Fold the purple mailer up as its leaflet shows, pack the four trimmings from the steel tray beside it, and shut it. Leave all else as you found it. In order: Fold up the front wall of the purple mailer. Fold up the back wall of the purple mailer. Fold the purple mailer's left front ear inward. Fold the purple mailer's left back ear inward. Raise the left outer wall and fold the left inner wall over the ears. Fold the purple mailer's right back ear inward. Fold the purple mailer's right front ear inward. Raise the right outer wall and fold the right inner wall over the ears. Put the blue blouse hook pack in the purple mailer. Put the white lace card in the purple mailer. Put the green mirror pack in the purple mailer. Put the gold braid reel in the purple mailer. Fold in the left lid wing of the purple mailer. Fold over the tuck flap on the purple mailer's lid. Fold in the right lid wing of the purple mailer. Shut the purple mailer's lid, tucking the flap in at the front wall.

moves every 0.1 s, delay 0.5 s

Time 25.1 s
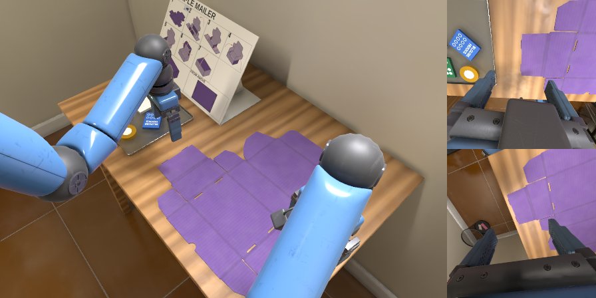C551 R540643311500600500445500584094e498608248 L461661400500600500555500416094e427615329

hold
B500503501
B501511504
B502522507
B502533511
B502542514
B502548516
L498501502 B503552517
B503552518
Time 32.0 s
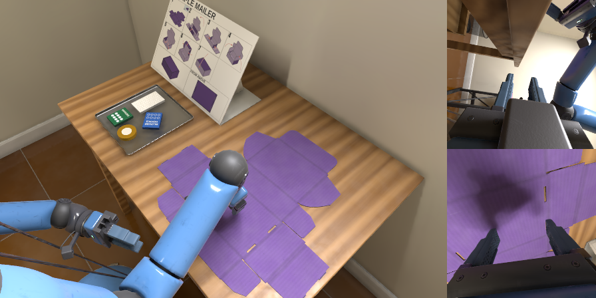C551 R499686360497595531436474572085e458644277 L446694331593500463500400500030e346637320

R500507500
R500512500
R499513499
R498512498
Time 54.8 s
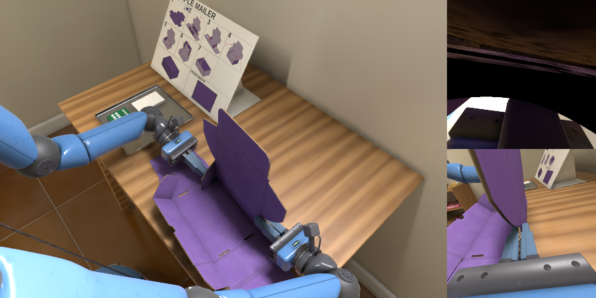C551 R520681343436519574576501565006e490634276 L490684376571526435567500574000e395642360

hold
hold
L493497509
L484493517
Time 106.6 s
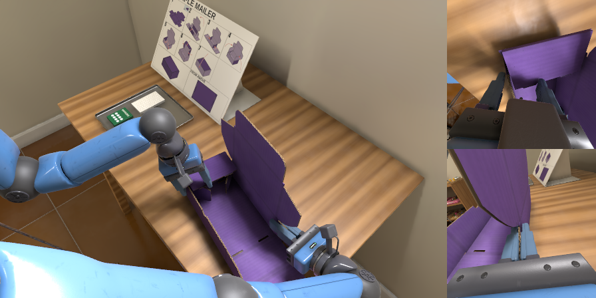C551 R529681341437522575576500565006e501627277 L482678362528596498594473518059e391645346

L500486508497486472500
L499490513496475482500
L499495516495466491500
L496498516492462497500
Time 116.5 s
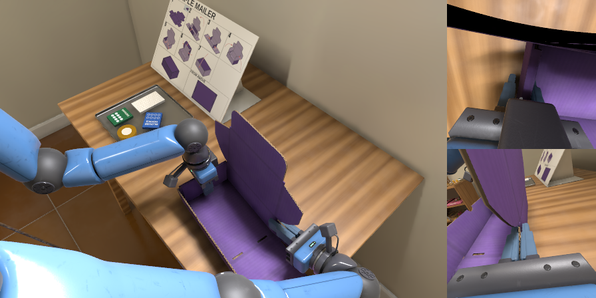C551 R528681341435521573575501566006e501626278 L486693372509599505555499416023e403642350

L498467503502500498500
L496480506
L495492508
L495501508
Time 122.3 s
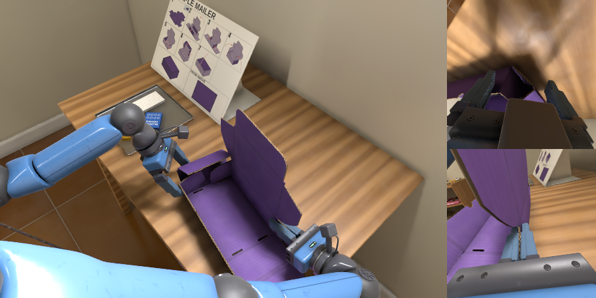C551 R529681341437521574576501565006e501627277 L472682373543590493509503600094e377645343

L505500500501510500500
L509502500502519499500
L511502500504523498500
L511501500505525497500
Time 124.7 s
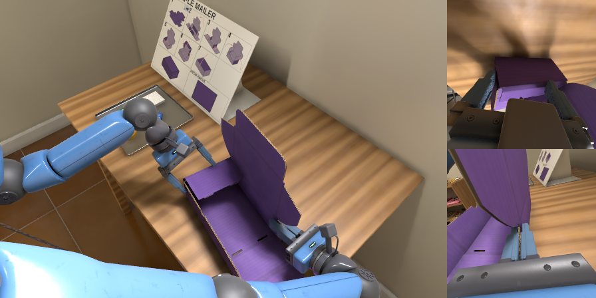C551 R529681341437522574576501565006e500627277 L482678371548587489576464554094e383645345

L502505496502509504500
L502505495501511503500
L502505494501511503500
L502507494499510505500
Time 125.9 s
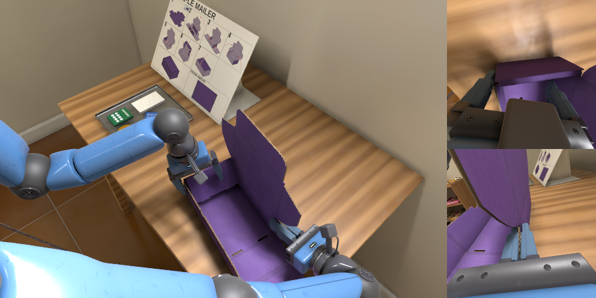C551 R529681341437522575576501564006e500627277 L485682367518598502594482527094e400643348

L500500500
L499501501501502499500
L497503505506513497500
L495505510512526495486
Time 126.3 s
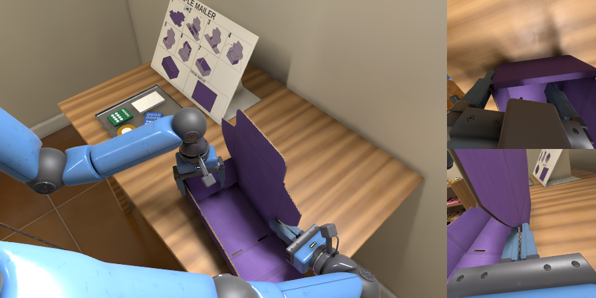C551 R529681341437522574576501565006e500627277 L485684367506600498598495521094e405641350

L498506514515534492500
L503506517515538491470
L510504518517539491500
L516502517520538491475
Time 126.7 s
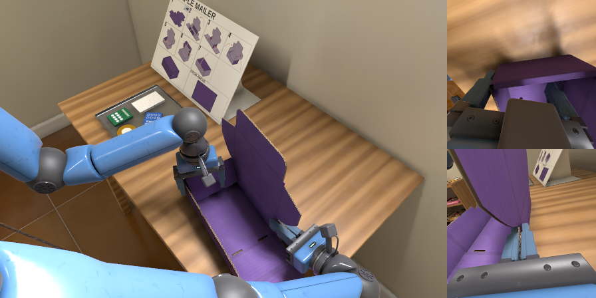C551 R529681341437522574576501565006e500627277 L484685368508600501599492512094e403642349

L520500512522535492500
L520500506522530493496
L517499500519523493500
L513499497514515494500
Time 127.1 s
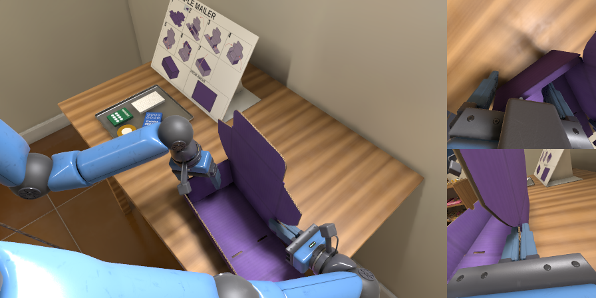C551 R528681341436521574576501565006e501627278 L485687374524596513591483462068e394644347

L507500497507507497500
L502500499502502499500
hold
hold
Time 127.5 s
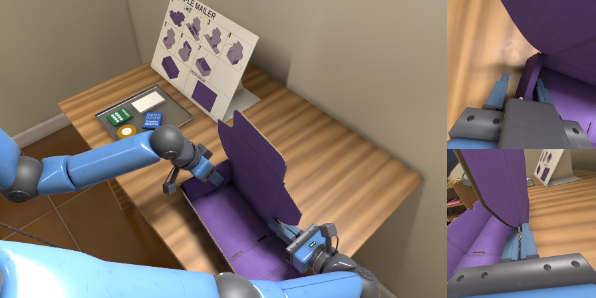C551 R528681341436521574576501565006e501627278 L494687378545586526558494419046e389645346

L495500501500497500497
L491500502500495500500
L493499501500496500500
L498498500
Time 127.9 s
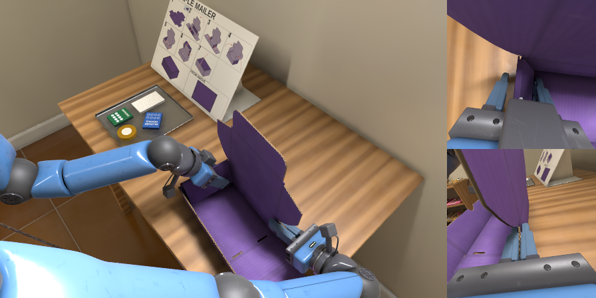C551 R528681341436521574576501566006e501627278 L496687377551581529550500413046e388645345

L500498500500500500460
L500498500500500500460
L499498501500500500470
L499499501
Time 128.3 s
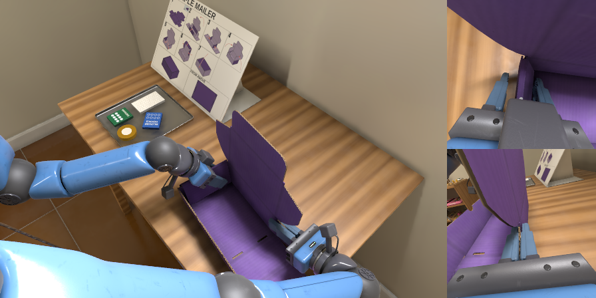C551 R528681341435521573575501566006e501626278 L494687377550581532554500416045e386645345

hold
hold
L500498500500501500500
hold
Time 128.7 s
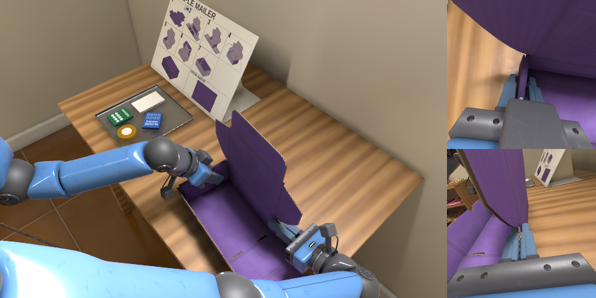C551 R528681341435520574575501566006e501626278 L494686377550581532554499416013e386645345

L500499500500501500508
L499501500
L499503500
L499506500
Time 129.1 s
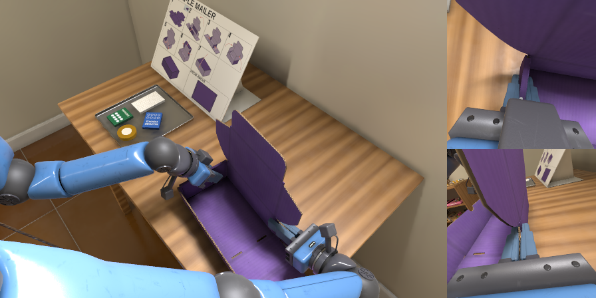C551 R528681341435520574575501566006e501626278 L494686378549581533555500416012e387645345

L499509500
L499511500501501499508
L499513500501500499500
L499515500501500499508
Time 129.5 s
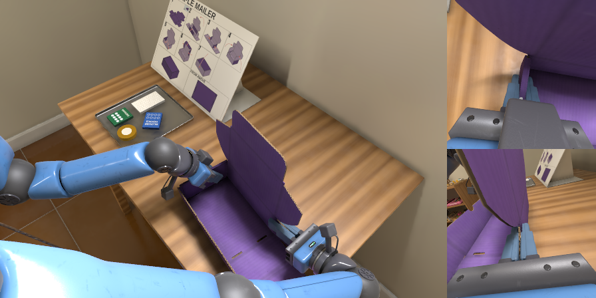C551 R528681341435521573575502566006e501626278 L494687378549581532555500416012e387645345

L499516500501501500500
L499516500502501499500
L500518501502501498500
L500518501
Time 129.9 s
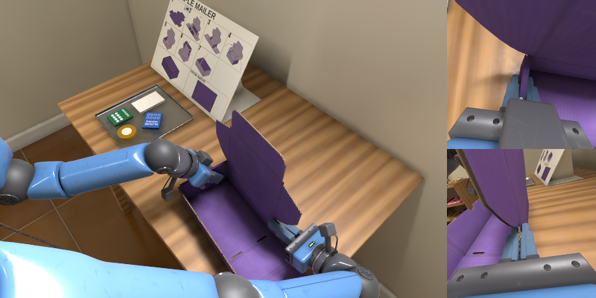C551 R528681341436522573575501566006e501627278 L494688378551579533555499416014e386645345

L499519501
hold
hold
hold
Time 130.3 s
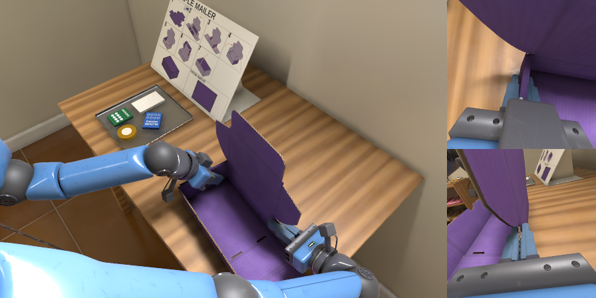C551 R528681341436522573575501566006e501627278 L495689378552579533555499416013e386645345

hold
hold
hold
L500517501
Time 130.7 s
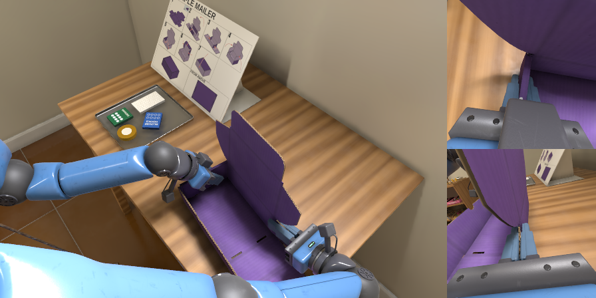C551 R528681341436522573575501566006e501627278 L494689378551579533555499416013e386645345

hold
hold
hold
hold
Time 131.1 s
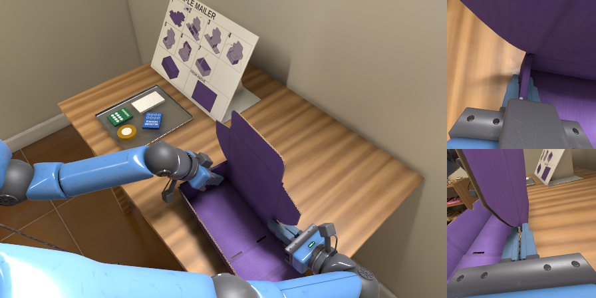C551 R528681341436522573575501566006e501627278 L494689378551579533555499416013e386645345

hold
hold
L499513501502501498500
L499509500501501499510
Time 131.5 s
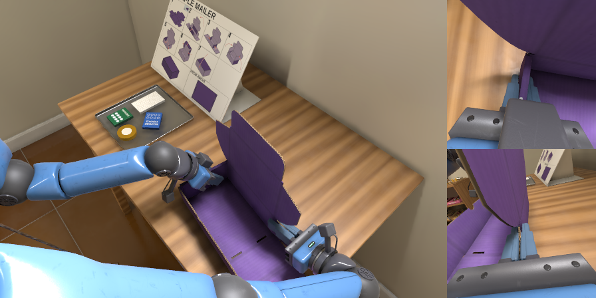C551 R528681341436522573575501566006e501627278 L494689378551580533555499416013e386645345

L499509500501501499503
L500508501502501498500
L500509501502501497500
L501510501503501496500
L500512501503501496500
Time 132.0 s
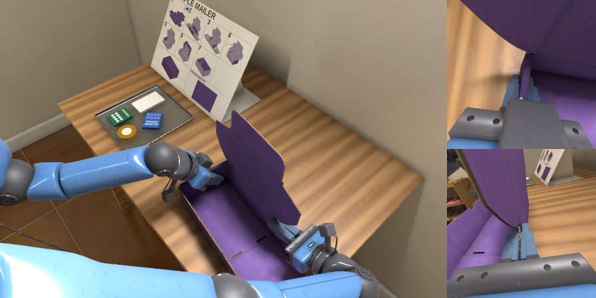C551 R528681341436522573575501566006e501627278 L494689378550580533555500416014e386645345

L500513501503501497500
L500515502503500497500
L500516502504500496500
hold
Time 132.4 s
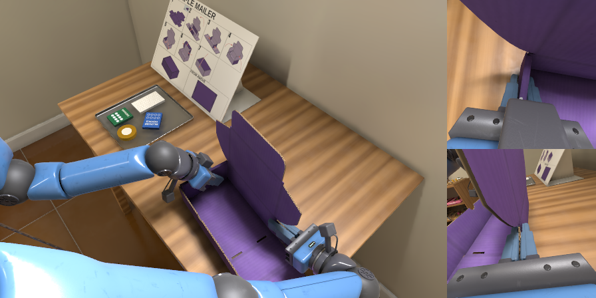C551 R528681341436522573575501566006e501627278 L495689378551580533555499416016e386645345

hold
hold
L498510501501499499517
L496503500499499503500
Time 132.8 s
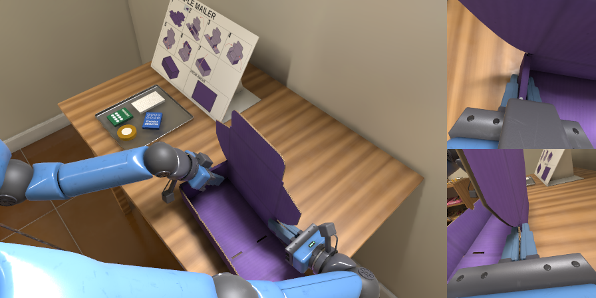C551 R528681341436522573575501566006e501627278 L495689378553578533554499416016e385645345

L491495497495499509500
L487488493491500514500
L485487490489500518500
L484491489488500519500
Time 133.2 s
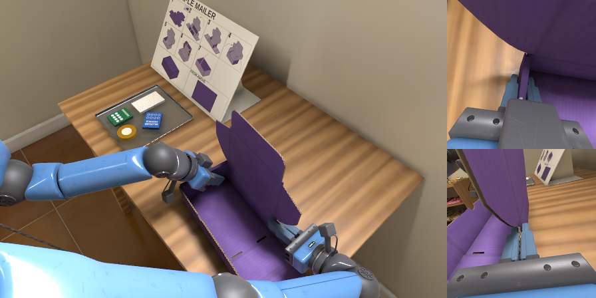C551 R528681341436522573575501566006e501627278 L495689378553578533554499416016e386645345

L487495491489500517500
L490498494492501513500
L495499497495500507500
hold
